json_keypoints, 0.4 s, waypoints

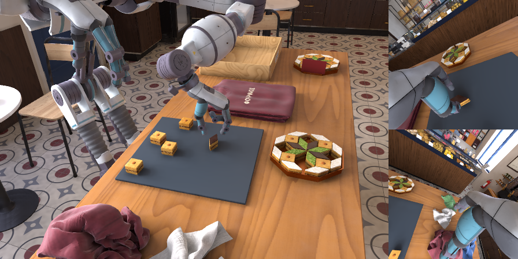R 573 -390 406, 0 0 -100, 100 0 0, 119, tips 21 -14 152, 30 130 154, 6 130 155. L 610 -30 72, 1 -1 -100, -80 -60 0, 22, tips 22 -29 153, 22 -88 155, 9 -54 92. Base. Camera 1122 -764 652, -53 65 -54, 79 61 -5
{"right": {"points": [572.9, -390.4, 526.4, 503.4, -390.4, 406.4, 642.4, -390.5, 406.5], "thumb": [21.3, -13.6, 151.9], "index": [29.9, 129.6, 153.6], "middle": [5.7, 130.2, 154.5]}, "left": {"points": [608.5, -28.9, 191.9, 593.4, -42.4, 71.8, 626.6, -17.3, 72.0], "thumb": [21.5, -29.0, 153.1], "index": [22.5, -87.9, 154.9], "middle": [8.7, -54.1, 92.5]}, "base": [0.0, 0.0, 0.000]}

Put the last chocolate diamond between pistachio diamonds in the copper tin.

{"right": {"points": [572.9, -390.7, 526.2, 503.4, -390.7, 406.2, 642.4, -390.8, 406.2]}, "left": {"points": [606.6, -30.9, 162.0, 591.3, -44.3, 41.9, 624.3, -19.0, 42.1], "thumb": [21.5, -30.0, 153.1], "index": [22.5, -86.9, 154.9], "middle": [8.7, -54.1, 92.4]}, "base": [-0.1, -0.2, 0.000]}
